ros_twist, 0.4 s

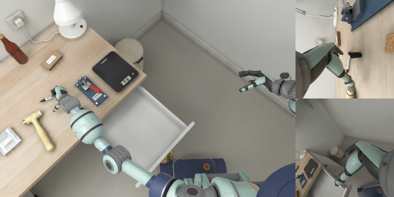R 535 -56 1109, 6 86 -51, 85 -31 -43, 96, tips 15 -12 123, 23 106 124, 6 106 125, -10 40 66. L 560 835 899, -6 71 -70, -100 -7 1, 72, tips 15 12 123, 15 -106 124, 6 -44 74, -10 -40 66. Camera 103 382 2031, 37 -2 -93, -3 -100 1

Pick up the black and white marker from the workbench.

right_twist: {linear: {x: 0.000, y: 0.000, z: 0.000}, angular: {x: 0.00, y: 0.00, z: 0.00}}
right_gripper: {position: 0.096}
right_thumb: {thumb_x: 0.000, thumb_y: 0.000, thumb_z: 0.000}
right_index: {index_x: 0.000, index_y: 0.000, index_z: 0.000}
right_middle: {middle_x: 0.000, middle_y: 0.000, middle_z: 0.000}
right_ring: {ring_x: 0.000, ring_y: 0.000, ring_z: 0.000}
left_twist: {linear: {x: -0.001, y: 0.011, z: -0.021}, angular: {x: 0.00, y: 0.01, z: 0.00}}
left_gripper: {position: 0.072}
left_thumb: {thumb_x: 0.000, thumb_y: 0.000, thumb_z: 0.000}
left_index: {index_x: 0.000, index_y: 0.000, index_z: 0.000}
left_middle: {middle_x: 0.000, middle_y: 0.000, middle_z: 0.000}
left_ring: {ring_x: 0.000, ring_y: 0.000, ring_z: 0.000}
